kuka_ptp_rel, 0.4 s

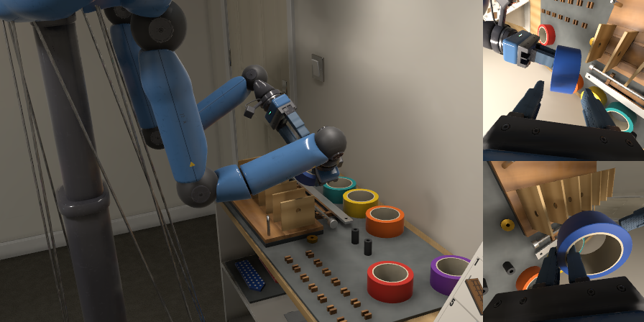R joints 8 1 106 46 -97 7, 480 -113 189, 20 69 -70, 0 71 70, 18. L joints -14 1 121 36 -89 31, 471 -16 268, 29 -67 -68, 0 71 -70, 66. Torso joints 830. Base. Camera -152 -1403 814, 29 88 -37, 94 -33 -7

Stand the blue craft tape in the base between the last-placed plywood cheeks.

R: GRIP(0.2)
L: PTP_REL {A1 -2.62, A2 0.46, A3 -4.25, A4 -1.13, A5 4.87, A6 0.17}
